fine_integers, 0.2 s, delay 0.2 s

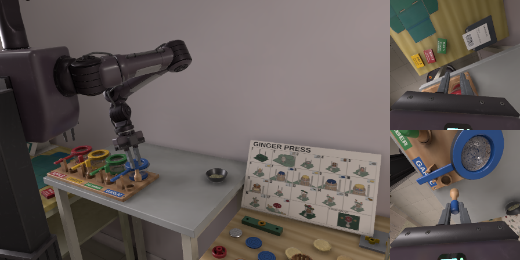R 237 -248 126, -18 -26 -95, 82 -57 0, 18. L 502 244 112, 0 0 -100, 68 -74 0, 24. Base. Camera -748 -776 636, 91 26 -33, 25 -97 -7
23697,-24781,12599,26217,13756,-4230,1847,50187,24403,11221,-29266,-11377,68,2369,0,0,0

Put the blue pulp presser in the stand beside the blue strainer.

23151,-20980,11334,26615,13173,-4246,847,50193,24516,11195,-29266,-11376,59,2369,2,1,3
